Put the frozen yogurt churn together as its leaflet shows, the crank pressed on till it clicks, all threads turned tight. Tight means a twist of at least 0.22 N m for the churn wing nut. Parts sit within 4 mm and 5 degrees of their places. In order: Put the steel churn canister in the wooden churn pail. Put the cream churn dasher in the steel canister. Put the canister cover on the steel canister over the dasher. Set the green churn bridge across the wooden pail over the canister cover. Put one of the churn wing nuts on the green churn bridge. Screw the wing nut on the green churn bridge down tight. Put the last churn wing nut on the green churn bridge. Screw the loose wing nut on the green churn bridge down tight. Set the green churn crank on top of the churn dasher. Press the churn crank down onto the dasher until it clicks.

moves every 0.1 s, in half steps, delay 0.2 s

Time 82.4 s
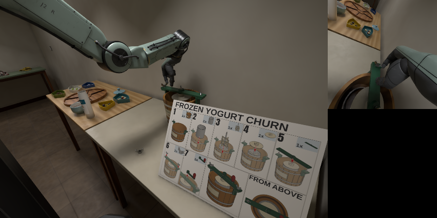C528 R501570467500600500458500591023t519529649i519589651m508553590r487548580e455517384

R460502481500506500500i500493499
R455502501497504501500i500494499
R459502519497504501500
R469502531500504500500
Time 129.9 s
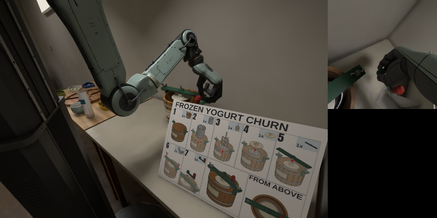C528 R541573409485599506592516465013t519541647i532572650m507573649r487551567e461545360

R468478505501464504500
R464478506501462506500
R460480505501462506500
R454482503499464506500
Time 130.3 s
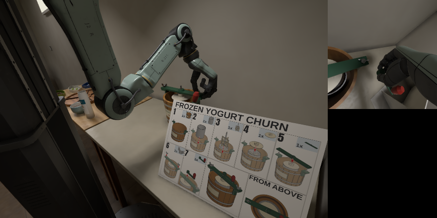C528 R534568410482598501598518493013t519541647i531572650m507573649r487551567e457545356

R448486504498464508500
R438488508500464508500
R429494514500464508500
R430498524499462506500i496481492
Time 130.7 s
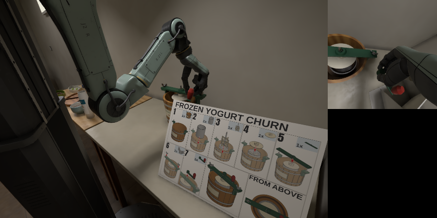C528 R523564411478597495595523521013t519541647i531572650m507573649r487551567e454545353

R441498539500462502500
R458494554503464497500
R481488561505464495500
R499486564506464493500
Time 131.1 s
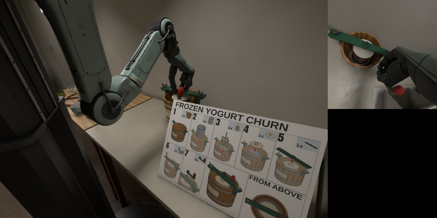C528 R508564417479597488584524548013t519540647i531573650m507572649r487551567e450545350

R510484562508464494500
R515484559510466494500
R518486556510466492500
R518488554510464492500
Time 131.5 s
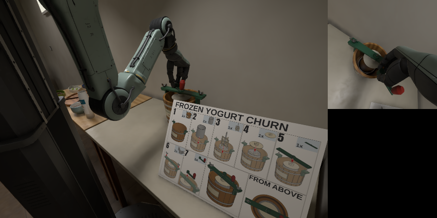C528 R509560431488598487569518570013t519540647i531573650m507572649r487551567e454545355

R520490552512464495500
R521498548511466496500
R519508542509466496500
R515516532509468496500t505530488i496480492
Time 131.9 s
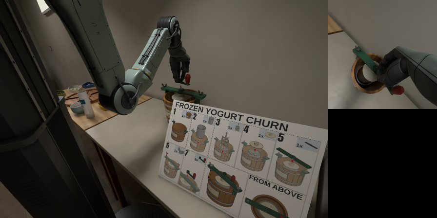C528 R513558443495600492547509588013t519540647i531573650m507572649r487551567e459544362

R510522519506474499500
R506520508502484499500
hold
hold
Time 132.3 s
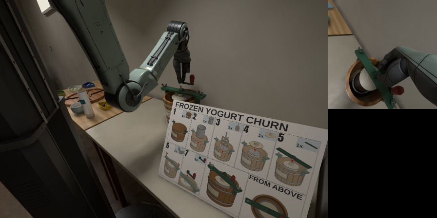C528 R516562449498600496527504596013t519540648i530573650m507572649r487551567e463544364

R500498500502500500500
hold
R500500500
R500504500502500500500
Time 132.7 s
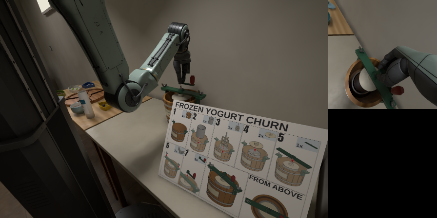C528 R516563450499600497525503597013t519540648i530573650m507572649r487551567e463544364

R500514502506500501500
R498520501508500502500
R498520500506500499500
R500518500
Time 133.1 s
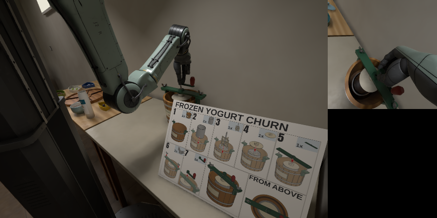C528 R516565450498600500525501597013t519540648i530573650m507572649r487551567e462544363

R500518500
R500514500
hold
hold
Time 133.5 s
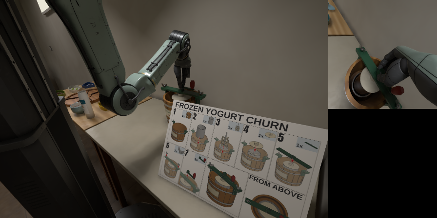C528 R516569450498600502525499597013t519540648i530573650m507572649r487551567e460545361

Rt503525491i497483494m500488495
Rt501510497i499493498m500495498
R500502500t500499500i500501500m500501500
hold
Ri500501500m500501500
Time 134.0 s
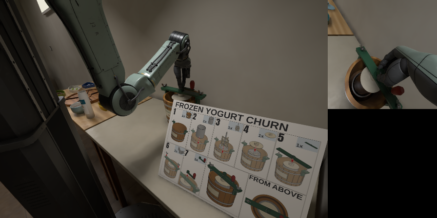C528 R516569450498600502525498597014t519540648i530573650m506572649r487551567e460545360

Rt501500500m500501500
Rt500498500i500502500m500503500
Rt500493500i499506500m501507500r500499503
Rt500491500i500509499m501510500r500499506
Rt500494501i500506500m501507501r500499506
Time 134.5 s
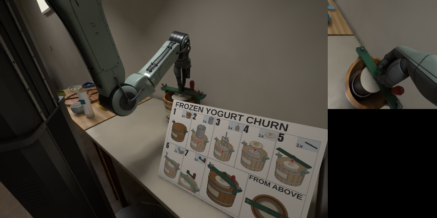C528 R516570450498600502525499597019t520537648i531575650m506575649r487551567e460545360

Rm501502501r500499507
Rr500499506
R500496500i500499500r500499505
R500480498r500499503
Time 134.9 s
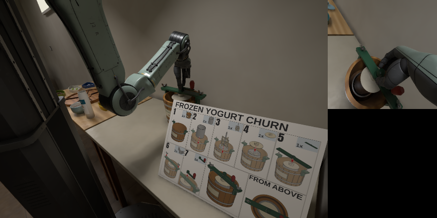C528 R516570450498600502525499597035t519529649i530583650m507584650r487550574e460545360

R499462496504500499500
R500470484514500495500
R503490470523500491500
R502504466527502492500
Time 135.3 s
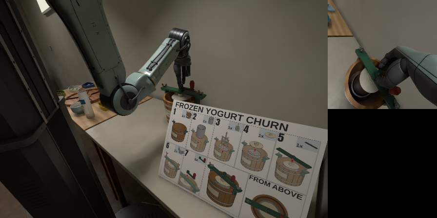C528 R516565450499600503525497597034t519529649i530583650m508583650r487548579e460545361

R501508469524502493500
R502514482514500493500
R501520494507500498500
R500516500
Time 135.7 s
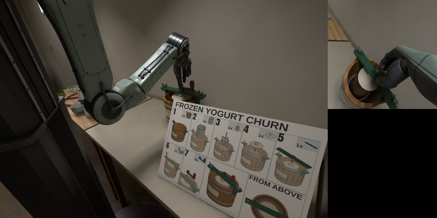C528 R517564444505598521525478594034t519529649i530582650m508583650r487548579e450545350

hold
R500508498498500500500
hold
hold
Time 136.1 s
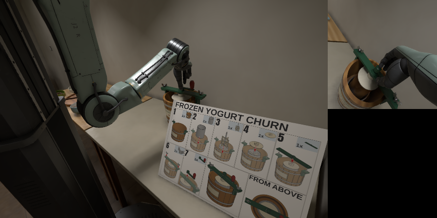C528 R517566443506597525525474593034t519529649i530582650m508583650r487548579e447545348

R500512502
R500518500
R500524500i501500501
R500528500
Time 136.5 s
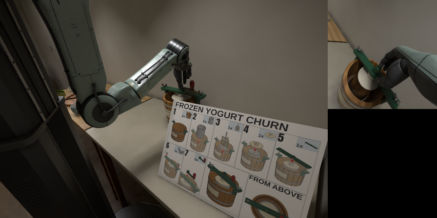C528 R517566443506596526525473593034t519529649i530582650m508583650r487548579e447545348

R500534500
R500538502
R500542502
R500542502i499499501
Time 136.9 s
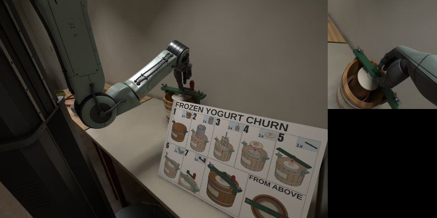C528 R517567443507596528525471593035t519529649i531583650m508583650r487548579e446545348

hold
hold
R500516502t500498500i499502501m500503500
R501486502485500501500t500494500i499506501m500507500
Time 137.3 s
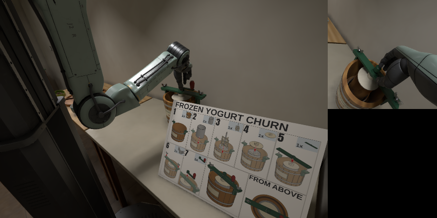C528 R517567443506595530525470592035t519529649i531583650m508583650r487548579e446545347

R508446502485500501500t500491500i500510500m500510500
R518410494487500501500t500489500i500511499m500510500
R534408479483500504500i501507499
R548422470476500507500
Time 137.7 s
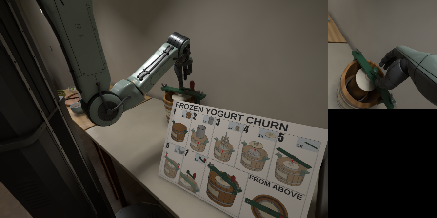C528 R518559443506597523525476594050t519522649i530591651m508591650r487548579e449546350

R550444473476500507500
R540462481480500506500
R521480489i500499500
hold
